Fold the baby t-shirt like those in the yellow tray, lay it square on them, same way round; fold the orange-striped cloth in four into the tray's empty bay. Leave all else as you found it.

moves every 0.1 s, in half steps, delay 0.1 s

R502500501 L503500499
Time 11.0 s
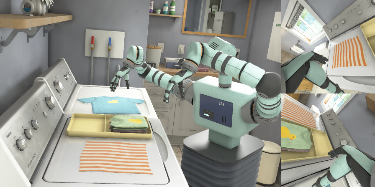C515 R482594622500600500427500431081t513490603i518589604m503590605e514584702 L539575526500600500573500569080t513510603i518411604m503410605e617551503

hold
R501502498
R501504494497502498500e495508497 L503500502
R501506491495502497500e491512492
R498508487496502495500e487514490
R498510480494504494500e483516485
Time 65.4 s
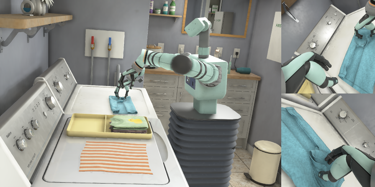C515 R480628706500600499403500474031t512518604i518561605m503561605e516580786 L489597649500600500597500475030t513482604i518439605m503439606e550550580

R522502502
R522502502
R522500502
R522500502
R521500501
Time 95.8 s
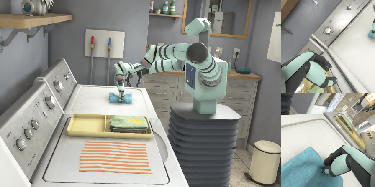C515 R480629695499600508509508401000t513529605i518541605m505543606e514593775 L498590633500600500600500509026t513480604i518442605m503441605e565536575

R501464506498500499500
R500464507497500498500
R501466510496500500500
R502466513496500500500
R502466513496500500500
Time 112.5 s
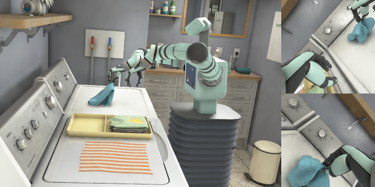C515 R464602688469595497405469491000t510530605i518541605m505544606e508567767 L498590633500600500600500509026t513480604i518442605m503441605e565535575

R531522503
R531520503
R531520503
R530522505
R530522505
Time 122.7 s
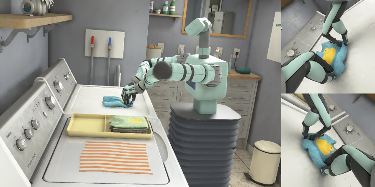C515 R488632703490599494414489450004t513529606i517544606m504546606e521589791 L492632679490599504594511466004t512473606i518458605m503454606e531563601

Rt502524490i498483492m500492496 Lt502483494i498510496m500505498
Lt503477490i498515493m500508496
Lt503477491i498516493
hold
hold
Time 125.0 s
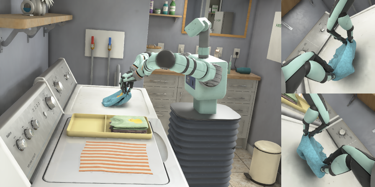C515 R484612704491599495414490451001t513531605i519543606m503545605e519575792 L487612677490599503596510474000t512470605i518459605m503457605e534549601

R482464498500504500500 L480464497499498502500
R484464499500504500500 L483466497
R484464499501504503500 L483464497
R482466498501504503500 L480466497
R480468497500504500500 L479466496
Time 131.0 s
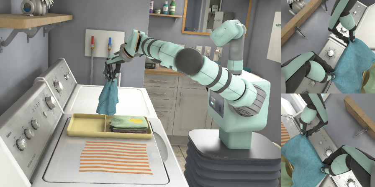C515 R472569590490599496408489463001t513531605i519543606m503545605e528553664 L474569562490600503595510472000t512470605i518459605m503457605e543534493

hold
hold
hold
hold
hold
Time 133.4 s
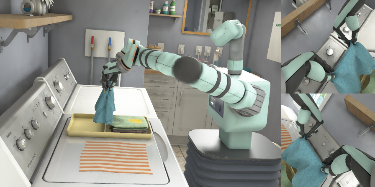C515 R469579589491598485410485459001t513531605i519543606m503545605e528562667 L472579561488598514596515477000t512470605i518459605m503457605e542540489

R531520503494500501500 L532518501505500503500
R531518503496500502500 L532518501502500504500
R531516503498500503500 L531518503501500503500
R531516503 L529516502
R533514504499500502500 L532514501501500503500
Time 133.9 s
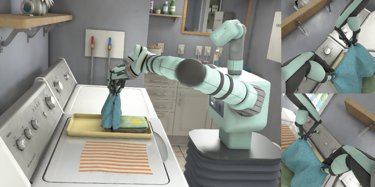C515 R477584590488598482410481460001t513531605i519543606m503545605e531565673 L480584562485597516596519477000t512470605i518459605m503458605e543541484

R533512504498500503500 L534514502
R531512503 L532514501501498503500
R531514503499500502500 L531514503501498503500
R531516503499502502500 L531514503501500503500
R529516502499500502500 L529516502501500503500
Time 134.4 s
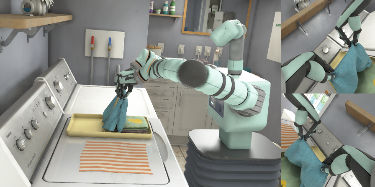C515 R485588591485597480411478461001t513531605i519543606m503545605e535567678 L488588563482597517595522478000t512470605i518459605m503458605e545541481

R529516502501500503500 L529518502501500503500
R528518504501500503500 L529518502499500502500
R527520502501500503500 L528520501498500503500
R527522502501500503500 L527522502e499500502
R527522502500500504500 L525522501498500503500
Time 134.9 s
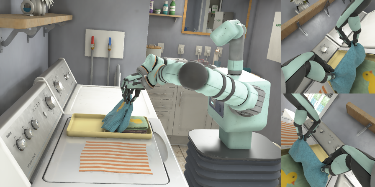C515 R492593591483596480411476461001t513531605i519543606m503545605e537569681 L495593563479596516594525478000t512470605i518459605m503458605e545543480

R527522502500500504500 L525522501
R527524502501500503500 L527524502499500502500
R525522501502500504500 L527522502498500503500
R525522501 L525522501498500503500
R525522501501500503500 L525524501498500503500
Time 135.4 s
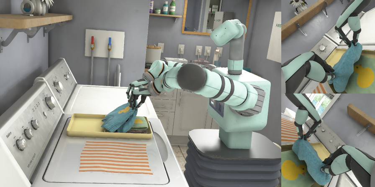C515 R499599592479596481412473461001t513531605i519543606m503545605e539572683 L502599564476596515594527478000t512470605i518459605m503458605e544544480

R525524501502500504500 L525524501498500503500
R525524501502500504500 L525524501498500503500
R523524500502500504500 L523524500498500503500
R523524500502500504500 L523524500495500504500
R522526502504500505500 L522526502495500504500
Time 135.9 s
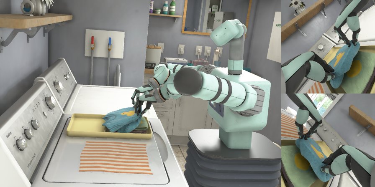C515 R505606592475595482413470461001t513531605i519543606m503545605e540576684 L508606564473595513593530477000t512470605i518459605m503458605e542548482

R525526494504498505500e498540492 L522526502496500502500
R529522476506492506500e506652457 L521524501496500502500
R519518493504498505500e544738426 L518522502496500502500
R508516514e585742393 L513518501496500502500
R506516518503506499500e595698361 L512512500496500500500
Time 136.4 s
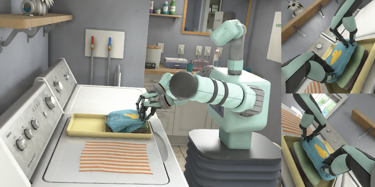C515 R510612591472595485415468458000t513531605i519543606m503545605e544607676 L512613565470595509592531476000t512470605i518459605m503458605e539552485

R504512512e564606401
Re522532464
R502502501502502501500 L502502501
hold
hold
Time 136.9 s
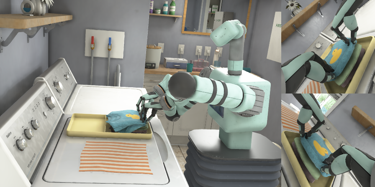C515 R511614593472595487414469459001t513531605i519543606m503545605e557634656 L513614565471595508592530476000t512470605i518459605m503458605e538553486

hold
hold
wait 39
L501500498
R500494500 L501494498
R500488500501500498500 L500488500
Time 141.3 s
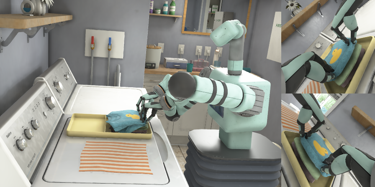C515 R511614593472595487414469459001t513531605i519543606m503545605e557634656 L513614565471595508592530476000t512470605i518459605m503458605e538553486

R498480499502500497500 L498480499499500497500e506476501
R496472500502500497500 L496472500499500494500
R494468499503500495500 L494468499499500494500
R494466499501500494500 L492466497499500494500
R491466499501500494500 L491468499497500493500
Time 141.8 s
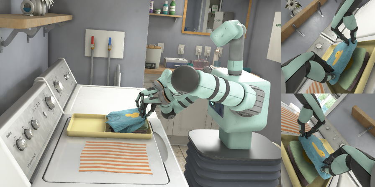C515 R509607593475596489413473459001t513531605i519543606m503545605e549629653 L512607565474596507593527475000t512470605i518459605m503458605e540547485

R489468498504500493500e456446515 L491468499498500492500
R490470501504500493500e457436528 L489468498500500493500
R490472501503500495500e465444523 L491472499499500494500
R494478499502500497500e475458517 L493480500498500496500
R496486500500500496500e484468514 L494486499499500497500
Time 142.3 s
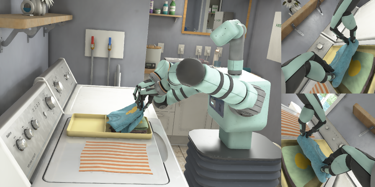C515 R506599593481598492411479458001t513531605i519543606m503545605e538615657 L509599565480598506595521475000t512470605i518459605m503458605e543540484

R497492501e492482509 L498492499
hold
hold
hold
Re497482520
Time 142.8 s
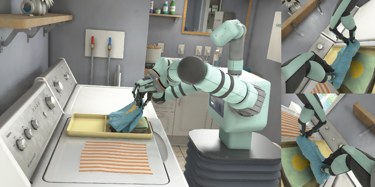C515 R505597593483598492411481458001t513531605i519543606m503545605e536610659 L508597565482598505595519475000t512470605i518459605m503458605e544539484

R503500499e493444552
Re493416569
R504500500500498500500e497402566
Re501398559
Re507394546
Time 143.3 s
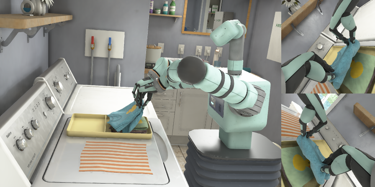C515 R506597592483598492411481458001t513531605i519543606m503545605e534594671 L508597565482598505595519475000t512470605i518459605m503458605e544539484

Re510394537
Re514398527
R502500501e514412516
Re509450508
R502500501
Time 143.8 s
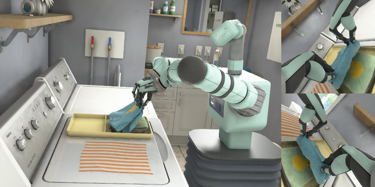C515 R506597592483598492411481458001t513531605i519543606m503545605e537566680 L508597565481598505595519475000t512470605i518459605m503458605e544539484

R502500501500500500500 L501500498
hold
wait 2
R502498501
R496492500 L496492500
R488484500 L488484500498500499500
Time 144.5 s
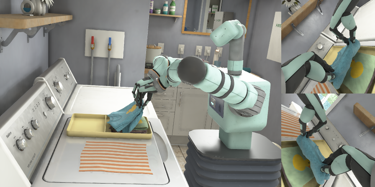C515 R506597593483598492411481458001t513531605i519543606m503545605e537565680 L508597564482598505595519475000t512470605i518459605m503458605e544539484

R481474500 L480474497
R474466500 L473466498
R469462497501500498500 L469462497
R465462495 L465462495
R461462495 L462462493498500499500
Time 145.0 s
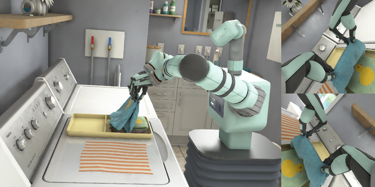C515 R499589592484598492411482458001t513531605i519543606m503545605e536561679 L502589564482598505595518475000t512470605i518459605m503458605e545537484

R461464495500500500500 L461464495
R461466495499500502500 L459466494502500501500
R459468494500500504500 L459466491502500504500
R457468490499500506500 L458468488501498506500
R455468489499500506500 L456470487501498506500
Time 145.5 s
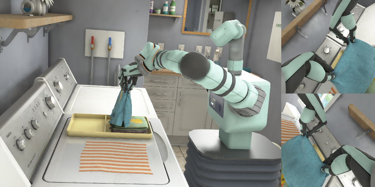C515 R487579591483598492411482458001t513531605i519543606m503545605e533558674 L490579563482598505595518475000t512470605i518459605m503458605e546536484

R455472489499500506500 L455472489501500506500
R454474488497500505500 L455474486500500507500
R456480484497500505500 L454480483500500507500
R457486483499502506500 L455486482501500506500
R456488480497502508500 L457490478501500506500
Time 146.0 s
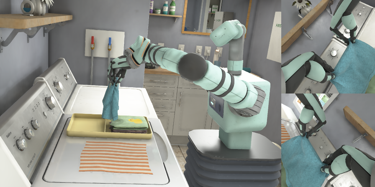C515 R474572587480597490412478458001t513531605i519543606m503545605e529558667 L476572559478597506594523476000t512470605i518459605m503458605e544537485

R455490477497500508500 L456490475503500507500
R455492477499500506500 L455492474503500507500
R455494474497500505500 L456494473500500507500e494510501
R458496474497500505500 L458496474500500507500e496506502
R463496477499500506500 L464496475e496514500
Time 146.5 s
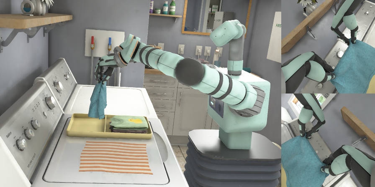C515 R461569580475596488413473459001t513531605i519543606m503545605e524559657 L463569552473596507593528476000t512470605i518459605m503458605e543541485

R470498479499500506500 L472498480501500503500e494514501
R481500486 L481500486501500503500
R493500493 L491500492
hold
R502500501499500502500
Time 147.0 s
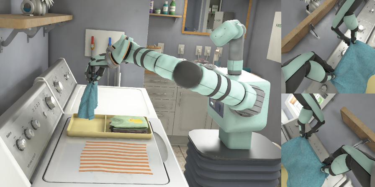C515 R453569575473595487414470459000t513531605i519543606m503545605e522560650 L455569547471595508592530476000t512470605i518459605m503458605e542543486

hold
hold
hold
hold
hold
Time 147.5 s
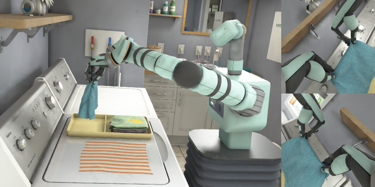C515 R453569575472595487414469459000t513531605i519543606m503545605e522560650 L455569547471595508592530476000t512470605i518459605m503458605e542543486

hold
hold
hold
hold
hold
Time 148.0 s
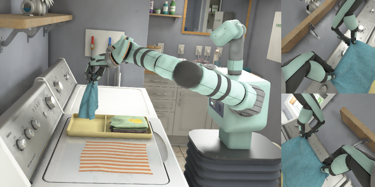C515 R453569576472595487414469459000t513531605i519543606m503545605e522560650 L455569547471595508592530476000t512470605i518459605m503458605e542543486

hold
hold
hold
hold
hold
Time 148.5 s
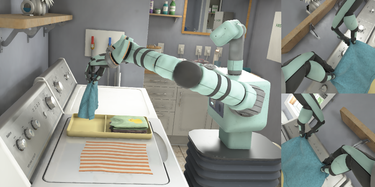C515 R453569576472595487414469459000t513531605i519543606m503545605e522560650 L455569548471595508592530476000t512470605i518459605m503458605e542543486

hold
hold
hold
hold
hold
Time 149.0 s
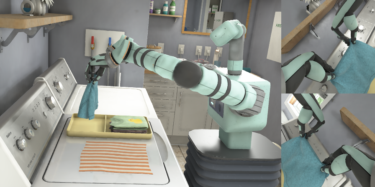C515 R453569576472595487414469459000t513531605i519543606m503545605e522560650 L455569548471595508592530476000t512470605i518459605m503458605e542543486

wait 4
B500499500
B500494500
B500486500
L501500506499500502500 B501476500
B501468500
L501500510 B501460500
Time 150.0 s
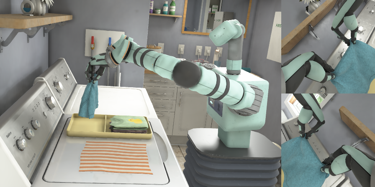C515 R452569580472595487414469459000t513531605i519543606m503545605e521560656 L455569552470595508592531476000t512470605i518459605m503458605e541543491

B501453500
B501447500
B501442500
B501438499
B501435499
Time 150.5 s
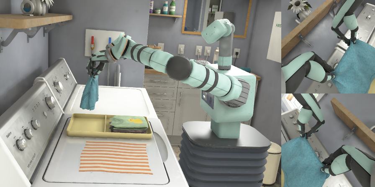C515 R449569608472595487414469459000t513531605i519543606m503545605e518560683 L452569580470595508592531476000t512470605i518459605m503458605e538543518

B502433500
B502432500
B501433500
B501435500
L506498499 B501438500
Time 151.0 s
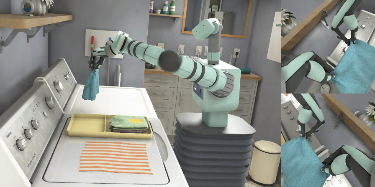C515 R444569646472595487414469459000t513531605i519543606m503545605e514560720 L447569618470595508592531476000t512470605i518459605m503458605e533543555

B501442499
B501448499
B501455500
B501462500
B501469500
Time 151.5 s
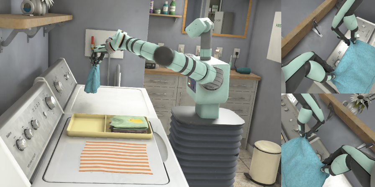C515 R441569677472595487414469460000t513531605i519543606m503545605e511560751 L444569649470595508592531475000t512470605i518459605m503458605e530543586

B501477500
B500486500
hold
hold
hold
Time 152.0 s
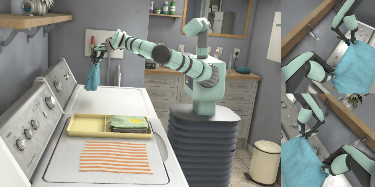C515 R440569688472595487414469460000t513531605i519543606m503545605e509560762 L442569660470595508592531475000t512470605i518459605m503458605e529543597

hold
hold
hold
hold
hold
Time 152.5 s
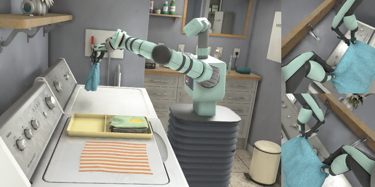C515 R440569687472595487414469459000t513531605i519543606m503545605e509560761 L442569659470595508592531476000t512470605i518459605m503458605e529543597

R495506497 L495506497
R487516499 L486516496
R478526498499500502500 L477526495501500503500
R470532495498500503500 L470532495
R466538493 L466538493501500503500
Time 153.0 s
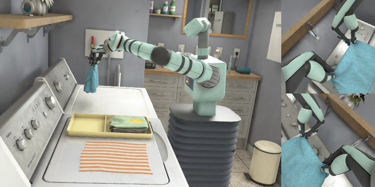C515 R437572687472595487414469460000t513531605i519543606m503545605e509562760 L439572658470595508592532476000t512470605i518459605m503458605e527546598

R466542493500500504500 L466542493500500504500
R470544495 L468546494
R472548496498500503500 L472546496501500503500
R473546498 L474544496
R478542498 L479542496
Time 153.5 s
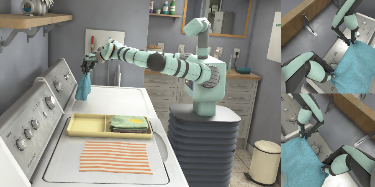C515 R427584685469594486415466460000t513531605i519543606m503545605e507569755 L429584657468594509591533476000t512470605i518459605m503458605e523554602

R484532499 L485532498
R491522499 L491522499
R497512501 L497510501
hold
L503500499
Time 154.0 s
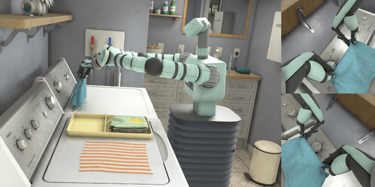C515 R422592685469594485415466460000t513531605i519543606m503545605e507573752 L425592656467594509591534476000t512470605i518459605m503458605e521560605

hold
R504500500
R509502501 L509502501
R513506501 L515506502
R521508501 L521510501
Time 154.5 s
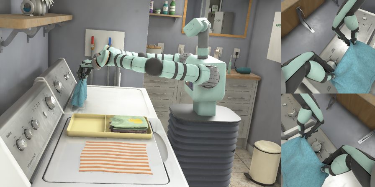C515 R423592685469594485415466460000t513531605i519543606m503545605e507573752 L425592657467594509591534476000t512470605i518459605m503458605e522560604

R526512504 L526512500
R530514505 L529514502e508498479
R531516503 L531516503e507498481
R531516503 L532516501e508500479
R533516504 L534516502
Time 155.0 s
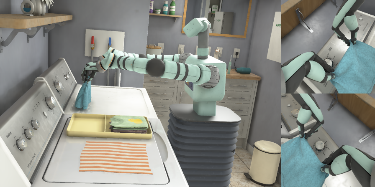C515 R429596685469594485415465460000t513531605i519543606m503545605e508576758 L432596657467594509591534476000t512470605i518459605m503458605e523559599

R533514504 L534514502
R533514504 L533514504
R533514504 L533514504
R533514504 L534514502
R534514502 L532516501
